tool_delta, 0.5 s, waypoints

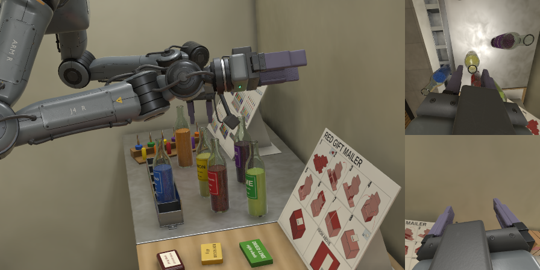R 152 244 1075, 100 -3 3, 1 -47 -88, 94. L -50 529 1725, 1 98 17, 100 0 -9, 44. Base. Camera 788, -3 32 95, 100 9 0

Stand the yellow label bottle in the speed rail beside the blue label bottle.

R500500500 L491501550499499500500
